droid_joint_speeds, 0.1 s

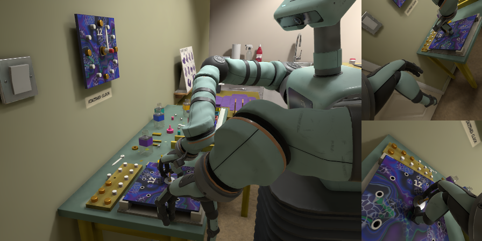R joints 118 6 -100 76 -133 107 -82, 490 104 27, 0 0 -100, 79 -61 0, 14, tips 14 20 91, 14 56 91, 5 38 53. L joints 93 122 -85 122 129 -52 -2, 418 395 143, -1 0 -100, -86 50 0, 66, tips 12 0 104, 17 -79 105, 3 -79 105. Torso joints 187. Base. Camera 399 702 430, 9 -94 -34, -100 -10 -1

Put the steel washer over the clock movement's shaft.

[0.00, 0.00, 0.00, 0.00, 0.00, 0.00, 0.00, 0.83, 0.000, -0.030, 0.010, 0.001, 0.021, 0.001, 0.000, 0.000, 0.000, 0.00, 0.00, 0.00, 0.00, 0.00, 0.00, 0.00, 0.17, 0.000, 0.000, 0.000, 0.000, 0.000, 0.000, 0.000, 0.000, 0.000, 0.000, 0.000, 0.000, 0.00]
